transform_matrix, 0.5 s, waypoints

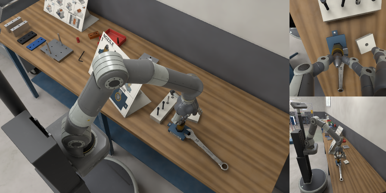R 498 -253 131, 0 0 -100, 99 -15 0, 19, tips 0 -23 175, 30 97 176, 0 19 177, -30 101 174. Base. Camera -120 -546 1237, 43 39 -81, 68 -73 1
matrix: 0.145 0.989 0.001 0.498 0.989 -0.145 0.001 -0.253 0.001 0.001 -1.000 0.131; gripper: 0.019; thumb: 0.000 -0.023 0.175; index: 0.030 0.097 0.176; middle: 0.000 0.019 0.177; ring: -0.030 0.101 0.174
base: 0.000 0.000 0.000

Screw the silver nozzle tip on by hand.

matrix: 0.931 0.366 0.001 0.498 0.366 -0.931 0.001 -0.254 0.001 0.000 -1.000 0.131; gripper: 0.004; thumb: 0.000 -0.013 0.172; index: 0.030 0.095 0.177; middle: 0.000 0.004 0.171; ring: -0.030 0.096 0.176
